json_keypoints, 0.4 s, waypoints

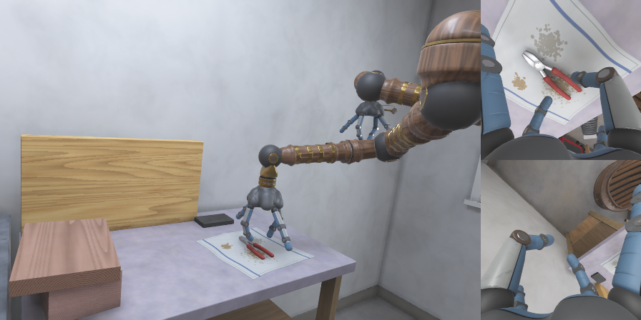R 714 -403 1300, 0 0 -100, 0 100 0, 45, tips 0 -32 179, 146 0 158, 0 32 179, -146 0 158. L 592 293 946, 0 0 -100, -1 -100 0, 62, tips 0 41 179, 145 0 158, 0 -40 179, -146 0 157. Camera -236 1004 1385, 80 -57 -16, -56 -82 11
{"right": {"points": [714.4, -402.7, 1420.1, 714.2, -435.1, 1300.1, 714.1, -370.3, 1300.1], "thumb": [0.0, -32.3, 178.6], "index": [145.6, 0.0, 157.6], "middle": [0.0, 32.1, 179.0], "ring": [-145.6, 0.0, 157.6]}, "left": {"points": [592.4, 292.7, 1066.4, 591.8, 252.2, 946.4, 592.9, 333.8, 946.5], "thumb": [0.0, 40.8, 178.8], "index": [145.5, 0.0, 158.1], "middle": [0.0, -40.4, 178.9], "ring": [-146.1, 0.0, 157.4]}}

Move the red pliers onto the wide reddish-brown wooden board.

{"right": {"points": [714.3, -402.6, 1420.0, 714.2, -435.4, 1300.1, 714.1, -370.1, 1300.0], "thumb": [0.0, -32.9, 178.4], "index": [145.7, 0.0, 157.5], "middle": [0.0, 32.5, 179.1], "ring": [-145.7, 0.0, 157.5]}, "left": {"points": [603.8, 300.4, 1037.4, 604.5, 259.8, 917.3, 603.1, 341.7, 917.5], "index": [146.8, 0.0, 157.6], "middle": [0.0, -40.6, 178.4], "ring": [-145.5, 0.0, 157.0]}}
